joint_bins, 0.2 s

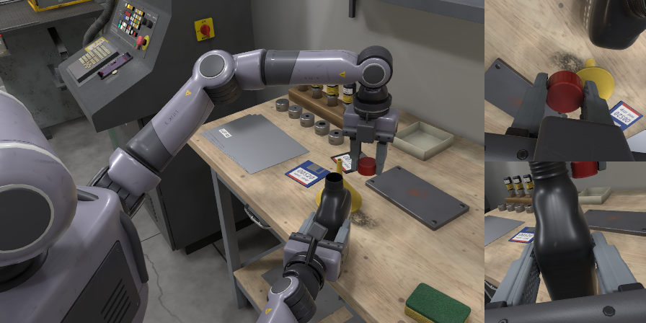R joints 78 -18 -92 60 -41 2 -60, 435 340 135, 18 98 -9, 98 -18 -1, 55. L joints -43 135 35 61 -54 91 80, 500 464 195, 0 -1 -100, -98 19 0, 38. Torso joints 358. Camera 492 -291 712, -27 79 -55, 96 26 -10

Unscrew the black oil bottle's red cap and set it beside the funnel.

128 128 128 128 128 128 128 138 110 122 130 131 122 111 73 76 128
